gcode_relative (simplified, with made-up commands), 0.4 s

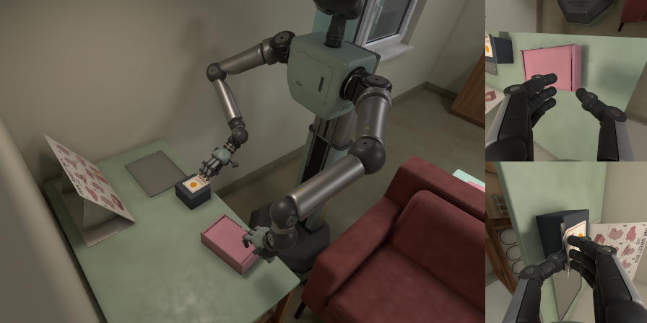R 548 -109 869, 81 13 -57, 57 8 82, 0, tips 0 -3 142, 23 11 147, 0 11 145, -23 11 147. L 612 343 946, -8 -46 -88, -14 88 -45, 31, tips 0 25 145, 23 -23 146, 0 -23 146, -23 -23 146. Base. Camera 1029 762 1824, -46 -60 -65, -82 56 7

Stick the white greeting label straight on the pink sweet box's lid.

T1 G91 G1 X0.9 Y-0.1 Z54.3
T1 M100 (thumb) 0.0 -10.8 5.5
T1 M100 (index) 0.0 1.8 -0.7
T1 M100 (ring) 0.0 2.8 -0.7
T2 G91 G1 X-0.1 Y-0.1 Z0.2 A0.0 B0.0 C0.0 S30.6
